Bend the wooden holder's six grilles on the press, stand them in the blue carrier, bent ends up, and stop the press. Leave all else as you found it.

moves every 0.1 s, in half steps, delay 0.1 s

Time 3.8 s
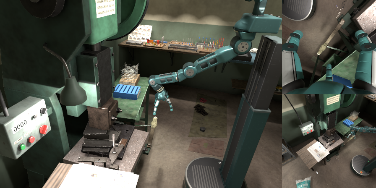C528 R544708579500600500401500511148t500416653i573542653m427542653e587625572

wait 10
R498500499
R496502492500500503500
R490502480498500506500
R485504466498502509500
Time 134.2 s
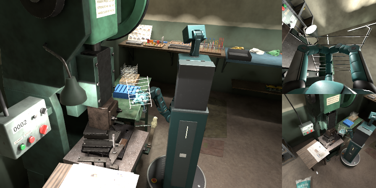C528 R499655528467457416573432506001t500492637i507504637m491505637e565725584

B574499496
B575500498
B574500499
B573500497
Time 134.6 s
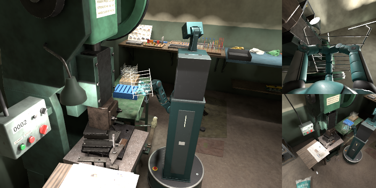C528 R503655561466457417573432505001t500492637i507504637m491505637e569725616

B573500497
B572500497
B571500496
B569500496
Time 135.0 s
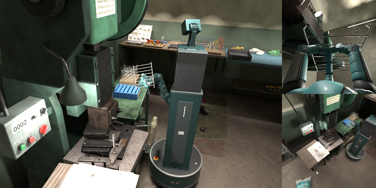C528 R507655594465457417573432505001t500492637i507504637m491505637e574724648

B566500497
B564500497
B561500497
B558500497
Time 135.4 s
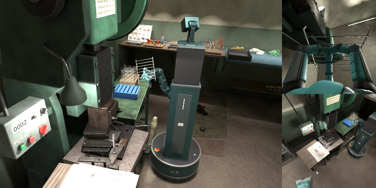C528 R511655624465457417573432504001t500492637i507504637m491505637e579724677

B554500498
B550500498
B546500498
B542500498
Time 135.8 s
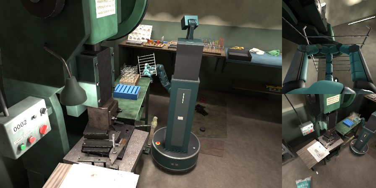C528 R515655648464457417573432504001t500492637i507504637m491505637e582724701

B538500498
B533500498
B528500499
B522500499
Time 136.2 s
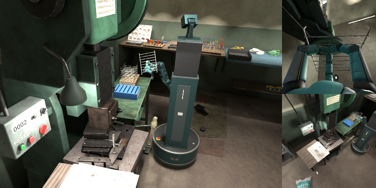C528 R517655665464457418573432503001t500492637i507504637m491505637e585724718

B517500499
B512500500
B508500501
hold
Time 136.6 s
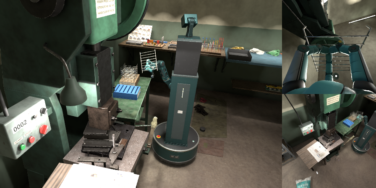C528 R518655673463457418573432503001t500492637i507504637m491505637e587724725

hold
hold
B500500500
hold
